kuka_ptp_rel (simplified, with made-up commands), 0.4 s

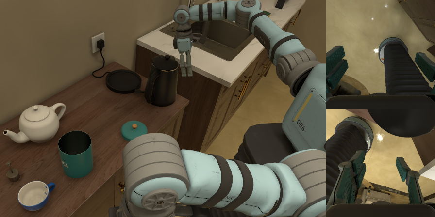R joints -20 99 72 110 -90 3, 237 -562 1066, -24 17 -95, -38 -92 -7, 59. L joints 102 0 12 0 -114 0, 550 211 1240, 0 0 -100, 0 -100 0, 120. Torso joints 442. Camera 600 368 1704, -22 -71 -67, -98 18 12

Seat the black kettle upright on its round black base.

R: PTP_REL {A1 16.41, A2 -16.58, A3 27.03, A4 -21.00, A5 -2.59, A6 34.87}
L: PTP_REL {A1 -0.03, A2 -0.08, A3 0.28, A4 -0.01, A5 -0.27, A6 0.07}
